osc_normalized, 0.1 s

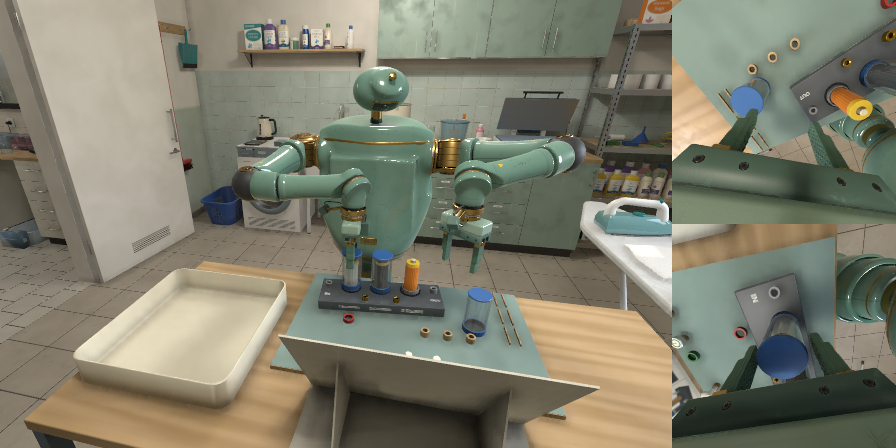R 358 -21 1002, 3 0 -100, -100 -6 -3, 70. L 400 259 1047, 0 0 -100, -65 -76 0, 70. Base. Camera 1211 116 1479, -90 -19 -40, -21 98 0

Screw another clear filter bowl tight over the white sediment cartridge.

[-0.002, -0.002, -0.003, -0.001, 0.001, -0.006, -0.22, 0.000, 0.000, 0.000, 0.000, 0.000, 0.000, -0.27, 0.000, 0.000, 0.000]
